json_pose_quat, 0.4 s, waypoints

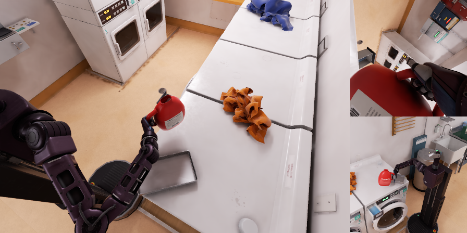R 376 -369 190, 99 -7 -12, 7 100 -7, 0, tips 55 81 66, 19 31 52, 4 30 46, -9 29 42, -23 28 48. Camera 65 -646 805, 48 27 -84, 47 -88 -2
{"arm": {"position": [0.376, -0.369, 0.190], "rotation": [0.661, 0.002, 0.749, -0.048], "gripper": 0.000, "thumb": [0.055, 0.081, 0.066], "index": [0.019, 0.031, 0.052], "middle": [0.004, 0.030, 0.046], "ring": [-0.009, 0.029, 0.042], "little": [-0.023, 0.028, 0.048]}}

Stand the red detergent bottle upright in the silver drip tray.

{"arm": {"position": [0.284, -0.422, 0.189], "rotation": [0.657, 0.081, 0.738, -0.128], "thumb": [0.054, 0.081, 0.067], "index": [0.019, 0.032, 0.050], "middle": [0.005, 0.033, 0.046], "ring": [-0.010, 0.030, 0.040], "little": [-0.024, 0.030, 0.046]}}
